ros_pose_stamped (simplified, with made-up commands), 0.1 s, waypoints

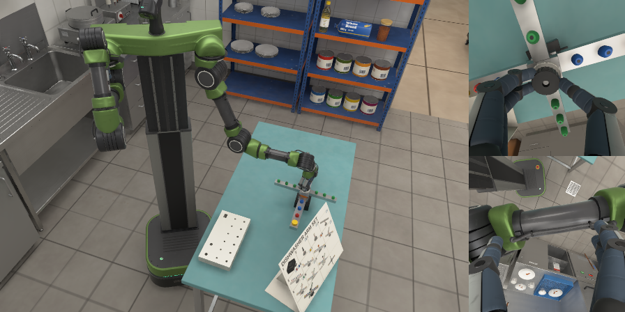R 253 -201 1658, 0 0 -100, 100 0 0, 126, tips 0 -75 146, 12 74 147, -12 74 147. L 296 698 996, 0 -1 -100, -59 80 -1, 30, tips 0 24 144, 12 -23 146, -12 -23 146. Base. Camera 1565 55 2451, -72 14 -68, 16 99 3
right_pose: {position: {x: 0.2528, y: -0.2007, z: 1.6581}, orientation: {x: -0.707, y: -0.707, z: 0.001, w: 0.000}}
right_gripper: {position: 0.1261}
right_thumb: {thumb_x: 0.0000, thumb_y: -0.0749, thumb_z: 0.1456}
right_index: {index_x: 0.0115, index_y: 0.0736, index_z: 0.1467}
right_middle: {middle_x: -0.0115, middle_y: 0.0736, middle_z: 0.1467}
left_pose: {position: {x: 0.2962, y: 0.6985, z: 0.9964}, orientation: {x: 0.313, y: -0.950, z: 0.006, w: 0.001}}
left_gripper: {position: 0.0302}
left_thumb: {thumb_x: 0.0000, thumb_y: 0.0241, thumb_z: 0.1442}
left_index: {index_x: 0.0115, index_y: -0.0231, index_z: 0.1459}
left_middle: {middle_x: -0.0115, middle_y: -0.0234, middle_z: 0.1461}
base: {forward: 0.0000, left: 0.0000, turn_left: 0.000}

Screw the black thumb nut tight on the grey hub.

right_pose: {position: {x: 0.2534, y: -0.2008, z: 1.6580}, orientation: {x: -0.707, y: -0.707, z: 0.001, w: 0.000}}
left_pose: {position: {x: 0.2964, y: 0.6984, z: 0.9962}, orientation: {x: 0.009, y: -1.000, z: -0.002, w: -0.002}}
left_gripper: {position: 0.0155}
left_thumb: {thumb_x: 0.0000, thumb_y: 0.0101, thumb_z: 0.1402}
left_index: {index_x: 0.0115, index_y: -0.0121, index_z: 0.1429}
left_middle: {middle_x: -0.0115, middle_y: -0.0114, middle_z: 0.1431}
base: {forward: -0.0003, left: 0.0001, turn_left: 0.000}
